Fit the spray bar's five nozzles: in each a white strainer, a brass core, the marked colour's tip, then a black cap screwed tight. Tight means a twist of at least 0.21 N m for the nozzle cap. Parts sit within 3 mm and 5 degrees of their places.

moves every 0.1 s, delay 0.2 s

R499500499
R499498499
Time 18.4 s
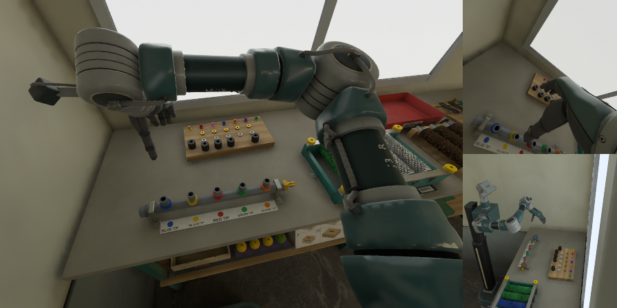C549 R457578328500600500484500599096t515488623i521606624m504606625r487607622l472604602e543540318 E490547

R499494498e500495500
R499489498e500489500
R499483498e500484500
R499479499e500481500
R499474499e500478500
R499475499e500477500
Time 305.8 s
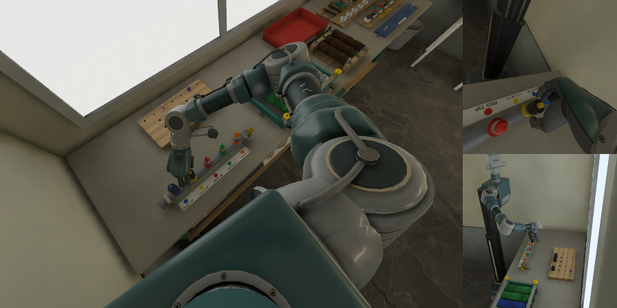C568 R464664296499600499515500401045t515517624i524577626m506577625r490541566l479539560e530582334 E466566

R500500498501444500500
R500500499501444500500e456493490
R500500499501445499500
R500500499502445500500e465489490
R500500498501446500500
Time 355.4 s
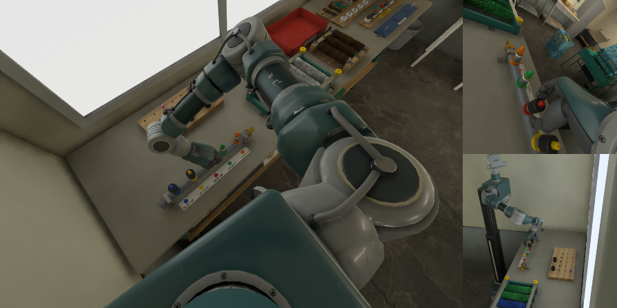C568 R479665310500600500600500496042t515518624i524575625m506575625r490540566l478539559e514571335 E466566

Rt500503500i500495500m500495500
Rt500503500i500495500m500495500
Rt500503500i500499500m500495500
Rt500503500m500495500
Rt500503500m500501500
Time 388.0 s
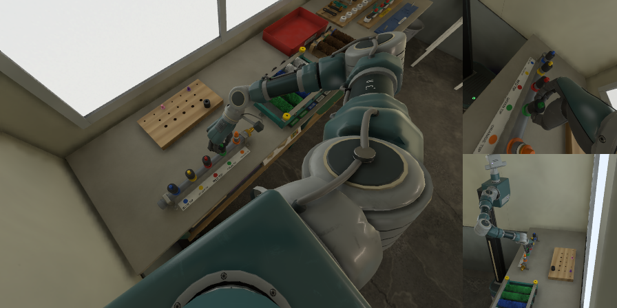C568 R493664323500600500412500453025t515526624i524565625m506566625r490543556l478542551e579570324 E466566

R499499499500521501500
R499499498500520500500
R499499498500520500500
R499499498500519500500
R499499498500519500500
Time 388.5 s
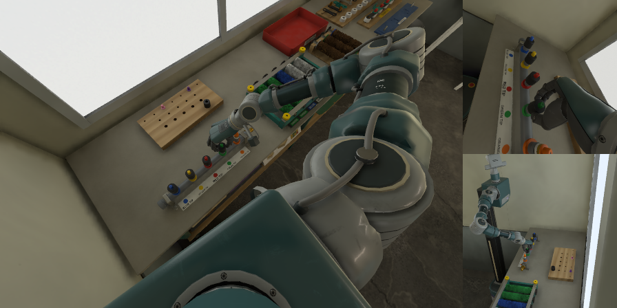C568 R493664324500600500401500490025t515526624i524565625m506566625r490543556l478542551e583568322 E466566

R499499498500519500500
R499499498501519500500
R499499498501520500500
R499499498500522500500
R499499498500524500500
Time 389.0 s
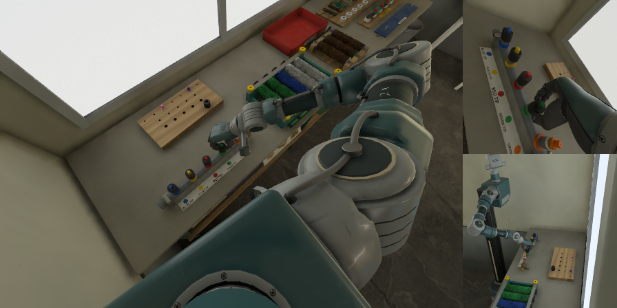C568 R493664323500600500403500525025t514526624i524565625m506566625r490543556l478542551e587574317 E466566

R499499498500527500500
R499499498500531500500t504514496
R500499498501535500500e493518498
R500499498501539500500
R499499498500542500500
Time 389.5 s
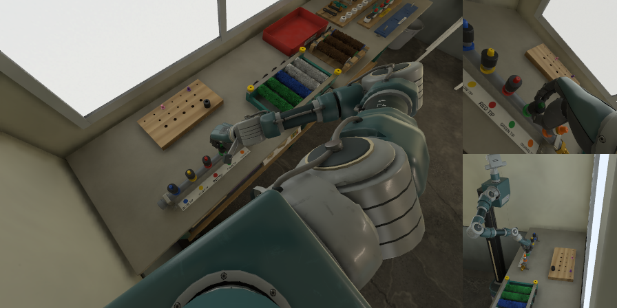C568 R493664323500600500429500570025t514527624i524566625m506566625r490543556l478542551e587582314 E466566

R499499498500545500500
R499500498500546500500
R499500497500543500500e470534496
R500499497500537499500
R500499497500525499500
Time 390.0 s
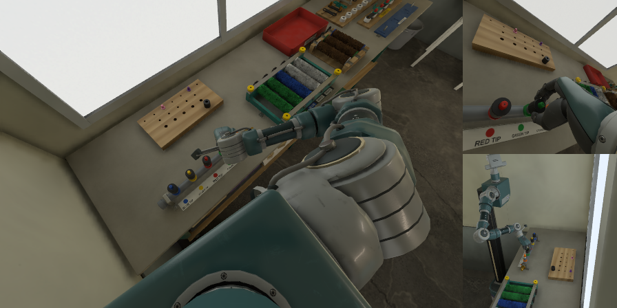C568 R493665323499600500493500600024t515527624i524566626m506567625r490543556l478542551e574601312 E466566

R500499497500511499500
hold
hold
Rt502508498i499494498m500495498
R499499498500499499500t500502500i500498500m500499500
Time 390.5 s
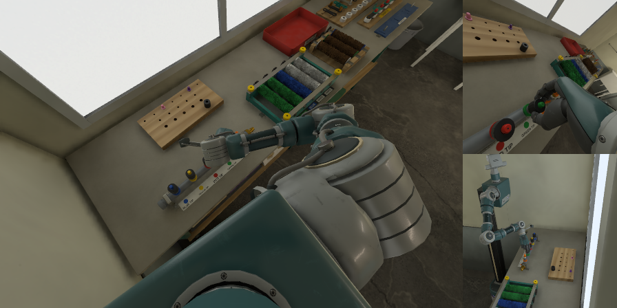C568 R493664323499600501522499597025t515527624i524567626m506567625r490543556l478542551e569606311 E466566

Rt500499500i500501500m500501500
R499499498500499500500t500499500i500501500m500501500
Rt500498500i500502500m500502500
R500500498500497500500t500497500i500502500m500502500
R500500499500485500500t500493500i500507499m500506499r500499502l500499501
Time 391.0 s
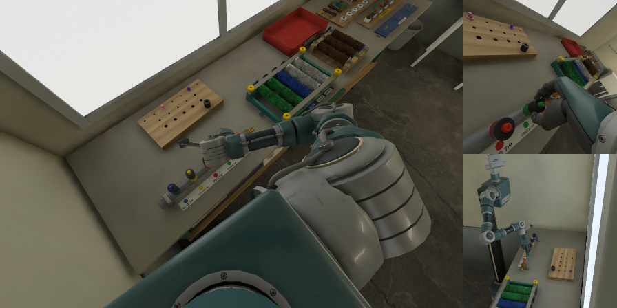C568 R493664323500600501521499598028t515526624i524569626m506569626r490543556l478542551e569605311 E466566

R500499499500471500500t500493500i500508499m500509499r500498504l500499504
R500499500500459499500i500506500m501507500r500497505l501498506
R500499499500451500500m501503500r500499506l500500504e533456507
R500499499500448500500t500498500m500499500l500500502
R500499499500448500500r500500504l500500502
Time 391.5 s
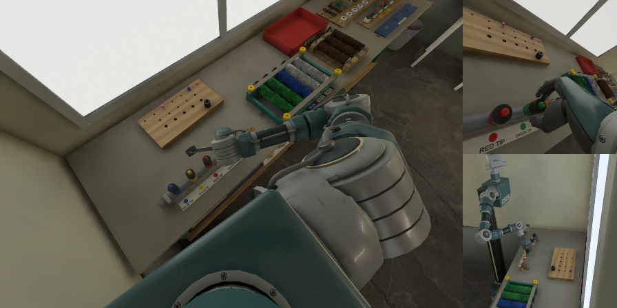C568 R493665323500600500465500594045t515518624i524577626m506578625r490540561l478540556e581592314 E466566

R500499499500452500500r500500502
R500499499500458501500r500500502
R500499499500464501500r500500502l501500501
R500499500500468500500
R499499500500472500500l500500501e493480513
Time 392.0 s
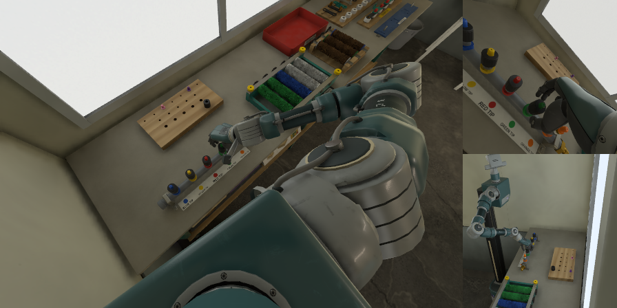C568 R493665323500600500408500538045t515517624i524577626m506577625r490541565l478540558e588576316 E466566

R499499499500475501500
R499499498500477500500l500499501
R499500498500478500500e484481516
R499500499500478500500
R499500500500479500500
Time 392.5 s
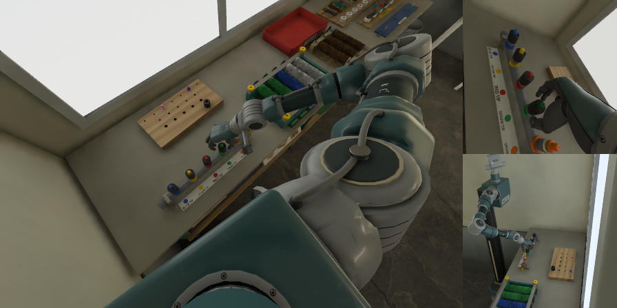C568 R493664323500600500400500497045t515517624i524577626m506577625r490541566l478539559e582567323 E466566

R500500497500477499500
R500499496500473500500
R499498497500467500500
R499499498500460500500
R498500498500454500500e471509513
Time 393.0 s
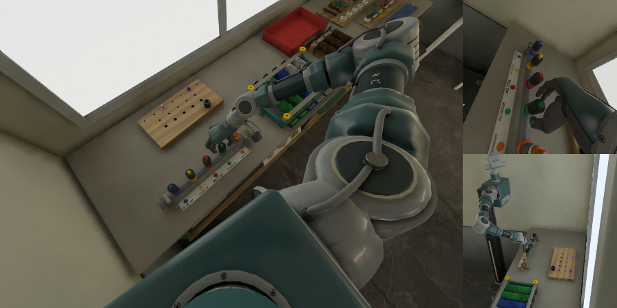C568 R493664324500600500415500448045t515517624i524577626m506577625r490540566l478539559e577567326 E466566

R499500498500450500500
R499499499500448499500
R500500499501447499500e456504514
R500500499501447500500
R500500499501448499500e458501509
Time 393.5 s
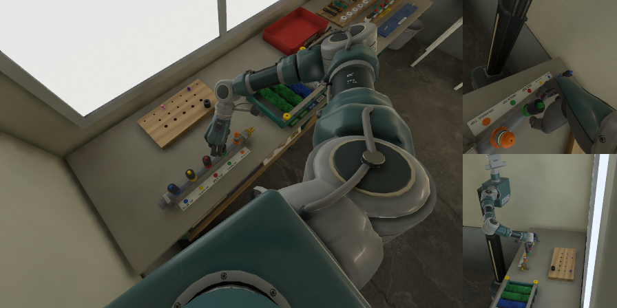C568 R493664323499600499488499401045t515517624i524577626m506577625r490540566l478539559e558572333 E466566

R500500498501448499500
R500500499501447499500e463497505
R500500499501447500500
R500500499501447500500e469492503
R500500499501451500500
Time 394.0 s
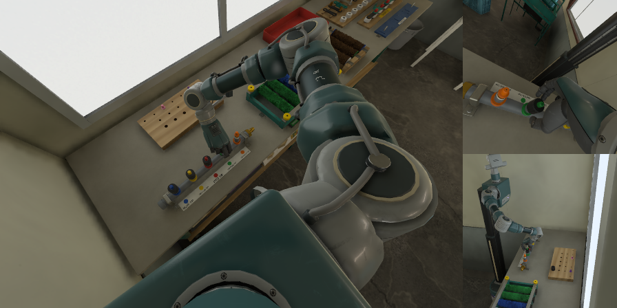C568 R493664324500600499575499434045t515517624i524577626m506577625r490540566l478539559e539571337 E466566

R500499499501460500500
R500499499501472499500
R500500499501486499500
hold
R500500498
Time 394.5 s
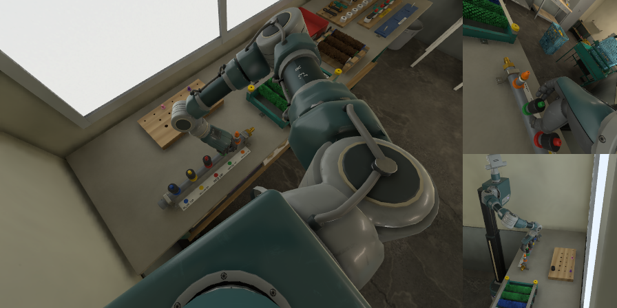C568 R494664324501600500600499490045t515517624i524577626m506577625r490540566l478539559e531568338 E466566

hold
Rt500504501i500494500m500496501
Rm500496500
Rt500504500i500494499m500495500
Rt500505500i500494500m500495500
Rt500505500i500494500m500495500
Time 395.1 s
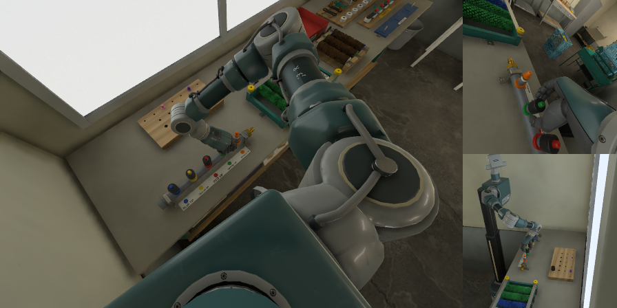C568 R494664324501600500600499491038t515520625i524572626m506573625r490540566l478539559e531568338 E466566

Rm500495500
Rt500505500i499500500m500495500
Rt500505500m501500500
Rt500502499i499497499m500499499
Rt500506498i500493498m500496498r500500498l501500499
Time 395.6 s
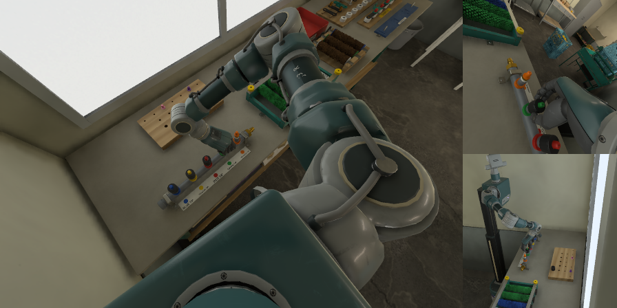C568 R494664324501600500600499491028t515526625i524569626m506569626r490540566l478539559e531568338 E466566

Rt501510497i499490498m500492497r500500497l501500497
Rt501512497i499490498
R499499499500506500500t501513497m500492498r500500497l501500497
R499499499500520500500r500500497l501500498
R499499499500535501500l500500498e514502500
R499499498500546501500r500500497l500500498
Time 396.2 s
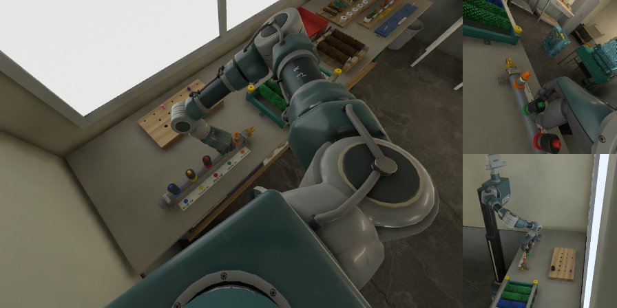C568 R494664324501600500598499478025t515527624i524567626m506567625r490540562l479539556e532569338 E466566

R499499498500552500500
R499499498500555500500r500500497l500501498
R500499498500555501500e536503496
R500499498500555501500
R499499498500554500500t502514496r500501498l500501499
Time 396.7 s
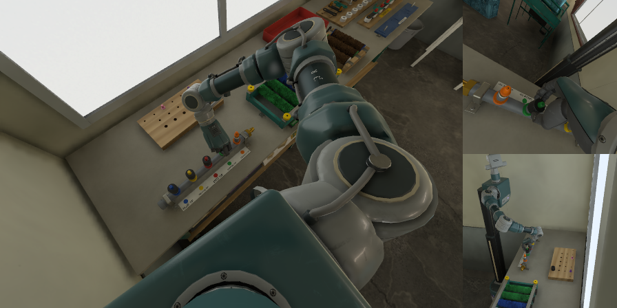C568 R494664323500600500540500408025t515527624i524566626m506567625r490540558l479540553e546572336 E466566

R499499498500554500500e544498489
R499499498500554501500
R500499499500553501500m499495498r499501499l500501499e543493485
R500499498500549501500
R499499498500541501500
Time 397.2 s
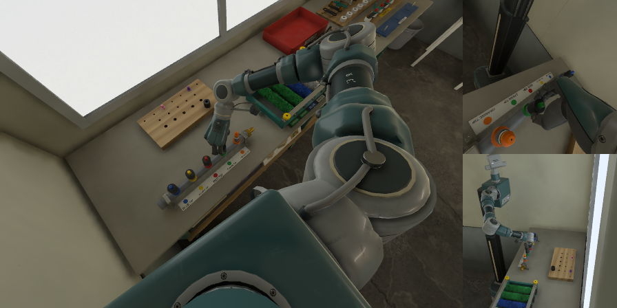C568 R493664323500600499445500417025t515526624i524566626m506566625r490541557l478541551e569570330 E466566

R499498498500533501500i499493498r500502499
R499498498500527501500e513491494
R498499498500524500500
R498499498501521500500
R499499498501519500500
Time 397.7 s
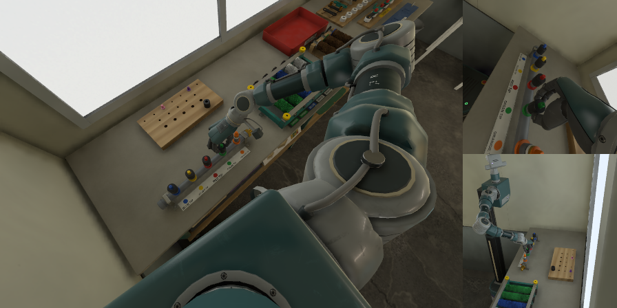C568 R493665323500600499407499463025t514526624i524565625m505566625r490543556l478542551e578566325 E466566

R499499498500518500500
R499499497500518500500
R499499497500518500500
R499499497500518500500
R499499497500519500500
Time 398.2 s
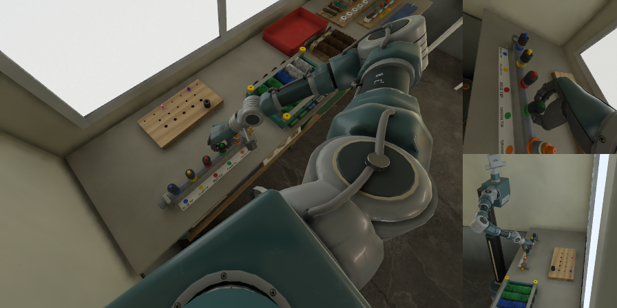C568 R493665323500600500400500499025t514526624i524565625m505566625r490543556l478542551e582566323 E466566

R499499498500519500500
R500499498500520500500t505515496
R500499498500522500500
R500499498500524500500
R499499498500527500500
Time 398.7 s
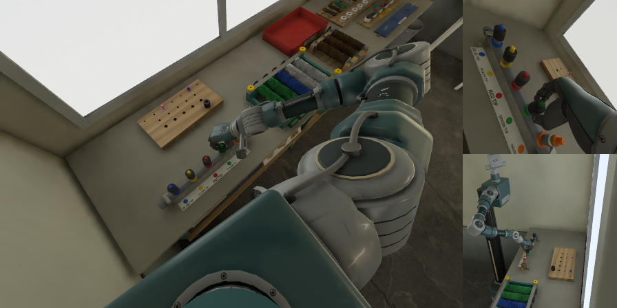C568 R493665323499600500407500536024t514526624i524565625m505566625r490543556l478542551e587573317 E466566

R499499498501531500500
R499499498501536500500e492520498
R499499498500541500500
R499499498500544499500
R499499498500546499500
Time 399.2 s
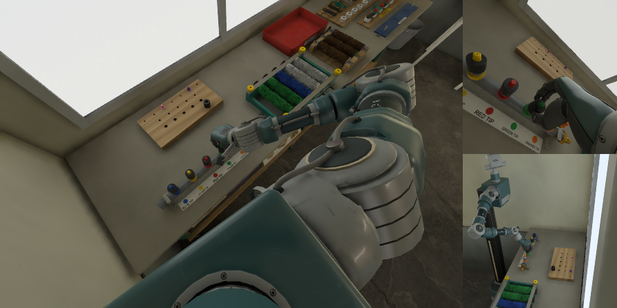C568 R493665323499600500439499579024t514526624i524565625m505566625r490543556l478542551e584584315 E466566

R499499497500545500500
R500499497500540500500e472530498
R500499497500531499500t506514497i498493498m500494498
R500499497500516498500
hold
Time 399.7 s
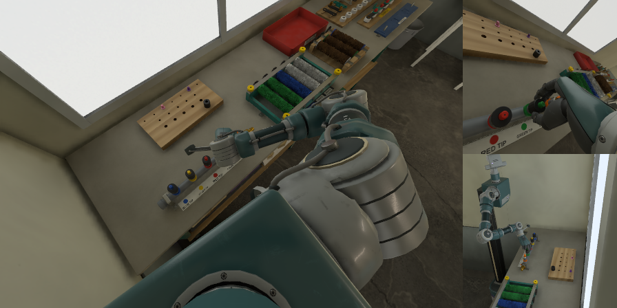C568 R493665323499600501510499599024t515527624i524566626m505567625r490543556l478542551e572600314 E466566

hold
hold
R499499498t502508498i499494498m500496498
Rt500501500i500499500m500499500
R499499498500499500500t500499500i500501500m500501500
Rt500499500i500502500m500502500
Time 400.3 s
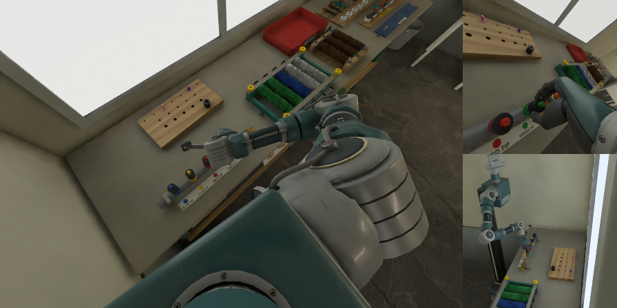C568 R493665323500600501512499599026t515526624i524568626m505567626r490543556l478542551e570601314 E466566

R500500498499499499500t500498500i500502500m500502500
R501500498499497499500t500498500i500503500m500502500
R501500499500485499500t500493500i500507500m500507500r500498502l500499502
R501500499500471499500t500492500i500507500m501508500r500499504l500499503
R501500499500458499500m501505500r500498507l501497504
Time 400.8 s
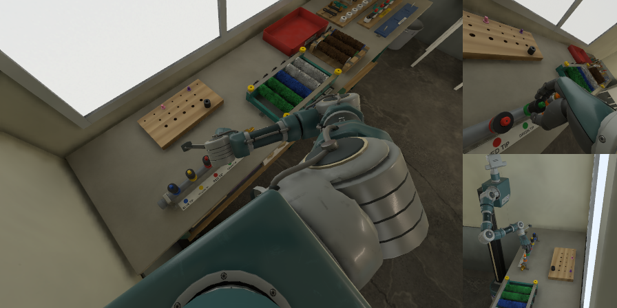C568 R493665323500600500496500600037t515522624i524573626m505573626r490542557l478541552e573599314 E466566

R501499499500451500500l501499505e532457503
R500499498500448500500r500499503
R500499499500449500500r500500502l500500503
R500500499500455500500r500500502
R500499499500461500500r500500502l500500502
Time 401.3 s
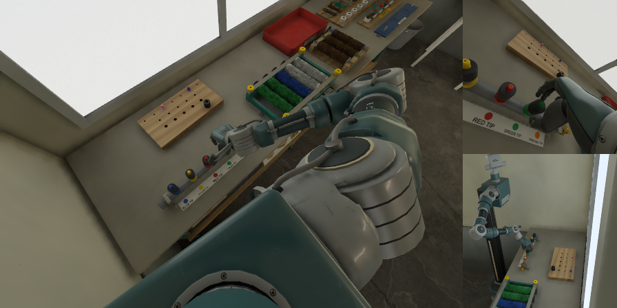C568 R493665323500600500425500567045t515517624i524577626m506577626r490541563l479540557e586580316 E466566

R500499499499467500500r500500502
R500499499499472501500e495479511
R499500499500475501500r500499501
R499499499500477500500
R499500498500479500500
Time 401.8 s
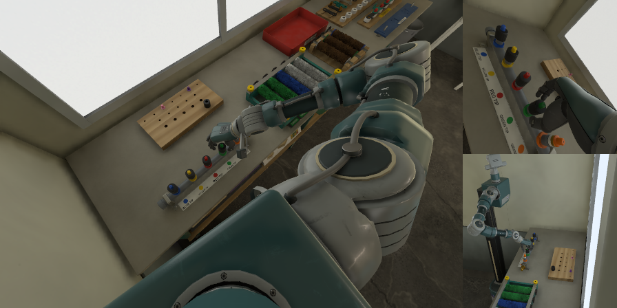C568 R493665323500600500400500509045t515517624i524577626m506577626r490540566l478540559e585570320 E466566

R499500499500481500500
R500500499501482500500e488491509
R500499498501481500500
R500500496500479499500
R499499497500475500500
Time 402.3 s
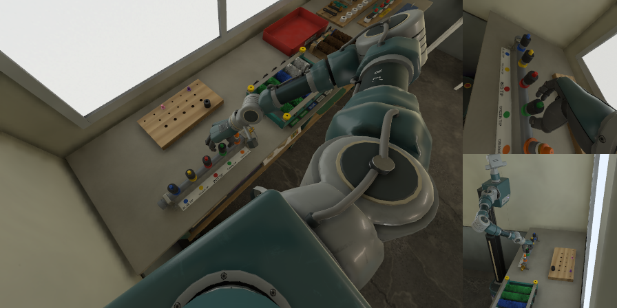C568 R494665324500600500403500477045t515517624i524577626m506577626r490540566l478540559e579563326 E466566

R499499497500470500500
R499499498500463500500
R499499498500456500500
R499500498500451500500e464508515
R499500499500448499500
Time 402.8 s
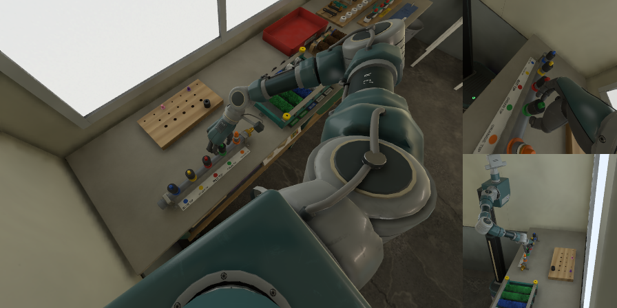C568 R493664323499600500433499426045t515517624i524577626m506577626r490540566l478540559e572569329 E466566

R499499499501447499500
R500500498501447499500e455503512
R501500499501447499500
R500500500501446500500
R500500499501446500500e461498505
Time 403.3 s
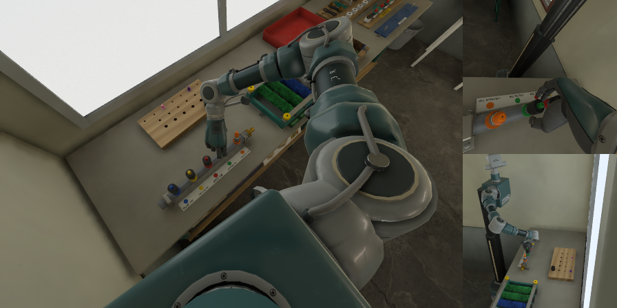C568 R493664323500600499532499405045t515517624i524577626m506577626r490540566l478540559e550571336 E466566

R500500499501447499500
R500500499501447499500e468492503
R500500499501450500500
R500499499501458500500
R500499499501470500500
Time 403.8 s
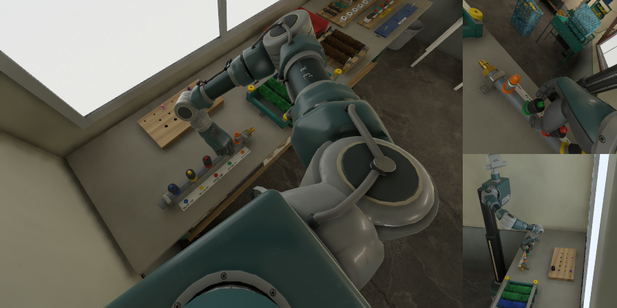C568 R494664324500600499593500463045t515517624i524577626m506577626r490540566l478540559e533568338 E466566

R500500498501485500500
R500500499501495500500
hold
hold
Rt500504500i500495500m500495500
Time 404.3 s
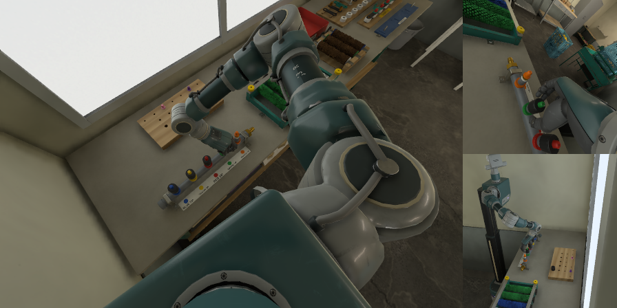C568 R494664324500600500600500491045t515517624i524577626m506577626r490540566l478540559e530567338 E466566

Rt500505500i500494500m500494500
Ri500494500m500494500
Rt500504500i500493500m500494500
Rt500504500i500493500m500494500
Rt499504500i500493500m500494500
Rt499504500i499499499m500499499
